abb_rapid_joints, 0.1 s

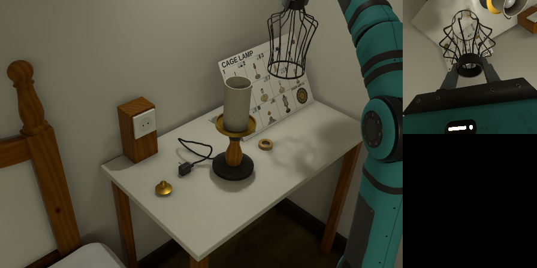R joints 33 1 67 4 93 -12, 587 -325 532, 32 -12 -94, 35 94 0, 52. Camera -117 668 938, 60 -54 -59, -67 -74 1
MoveAbsJ [33.2,0.6,67.0,4.2,92.9,-11.5], vmax, fine, tool0;
g_MoveTo 51.8;

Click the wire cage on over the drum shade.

MoveAbsJ [27.3,-0.1,64.8,3.6,95.7,-9.6], vmax, fine, tool0;
g_MoveTo 41.9;
